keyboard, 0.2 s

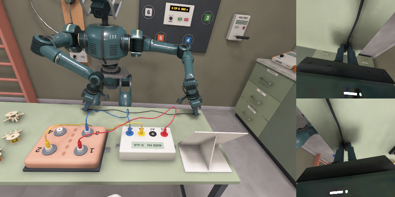R -311 549 714, -38 93 -2, 5 0 -100, 13. L 340 549 742, 38 92 2, -5 0 100, 13. Base. Camera 564, 5 53 84, 100 -9 0

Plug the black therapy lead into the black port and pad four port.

R> x12 L> x13
